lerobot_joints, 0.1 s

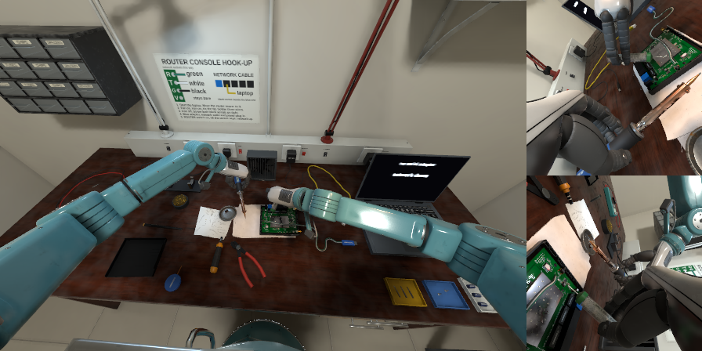R joints 60 33 -82 102 20 -35 4, 531 -25 832, 57 1 -82, 23 96 18, 11, tips 16 34 124, 21 60 127, 4 60 126. L joints 62 28 -60 72 74 -56 -44, 590 125 821, 14 7 -99, -32 95 2, 16, tips 15 -30 124, 24 -60 126, 7 -61 125. Torso joints 289. Base. Head 3 47. Camera 155 5 1344, 68 4 -73, 6 -100 0
{"right_j1.pos": 60.1, "right_j2.pos": 32.8, "right_j3.pos": -81.6, "right_j4.pos": 102.1, "right_j5.pos": 20.5, "right_j6.pos": -35.3, "right_j7.pos": 3.5, "right_grip.pos": 11, "right_thumb_x.pos": 15.9, "right_thumb_y.pos": 34.2, "right_thumb_z.pos": 124.3, "right_index_x.pos": 21.0, "right_index_y.pos": 60.3, "right_index_z.pos": 126.7, "right_middle_x.pos": 4.3, "right_middle_y.pos": 60.1, "right_middle_z.pos": 125.8, "left_j1.pos": 61.8, "left_j2.pos": 27.9, "left_j3.pos": -60.1, "left_j4.pos": 72.3, "left_j5.pos": 73.6, "left_j6.pos": -56.3, "left_j7.pos": -43.6, "left_grip.pos": 17, "left_thumb_x.pos": 15.1, "left_thumb_y.pos": -29.8, "left_thumb_z.pos": 123.7, "left_index_x.pos": 24.2, "left_index_y.pos": -60.3, "left_index_z.pos": 125.7, "left_middle_x.pos": 6.6, "left_middle_y.pos": -61.5, "left_middle_z.pos": 125.1, "t1.pos": 289.2, "forward.pos": 0.0, "left.pos": 0.0, "turn_left.pos": 0.0, "pan.pos": 3.4, "tilt.pos": 46.7}

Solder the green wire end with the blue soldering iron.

{"right_j1.pos": 60.1, "right_j2.pos": 32.8, "right_j3.pos": -81.6, "right_j4.pos": 102.2, "right_j5.pos": 20.4, "right_j6.pos": -35.4, "right_j7.pos": 3.5, "right_grip.pos": 0, "right_thumb_x.pos": 17.3, "right_thumb_y.pos": 50.2, "right_thumb_z.pos": 118.9, "right_index_x.pos": 20.5, "right_index_y.pos": 51.0, "right_index_z.pos": 123.9, "right_middle_x.pos": 4.5, "right_middle_y.pos": 55.3, "right_middle_z.pos": 123.9, "left_j1.pos": 58.4, "left_j2.pos": 33.6, "left_j3.pos": -62.1, "left_j4.pos": 90.7, "left_j5.pos": 53.4, "left_j6.pos": -53.1, "left_j7.pos": -20.7, "left_grip.pos": 2, "left_thumb_x.pos": 17.5, "left_thumb_y.pos": -56.7, "left_thumb_z.pos": 113.1, "left_index_x.pos": 21.5, "left_index_y.pos": -45.8, "left_index_z.pos": 120.4, "left_middle_x.pos": 5.5, "left_middle_y.pos": -47.9, "left_middle_z.pos": 118.9, "t1.pos": 288.7, "forward.pos": 0.0, "left.pos": 0.0, "turn_left.pos": 0.0, "pan.pos": 3.3, "tilt.pos": 46.7}
